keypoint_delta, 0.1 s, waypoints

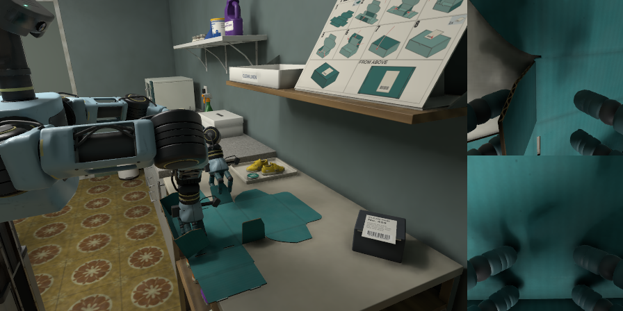R -145 523 751, -3 100 -1, 37 0 -93, 40, tips 19 -28 112, 19 28 112, -19 30 114, -19 -29 113. L -57 484 972, 16 90 -40, 34 -43 -84, 41, tips 19 29 113, 19 -29 113, -19 -29 113, -19 29 113. Base. Camera 1403, -1 33 95, 100 4 0

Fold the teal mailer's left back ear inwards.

R502504500496500504500500496t500499500i500502501m500503501r500498501 L534483418471541570470501571t500500500i500500500m500500500r500501500 B500500500
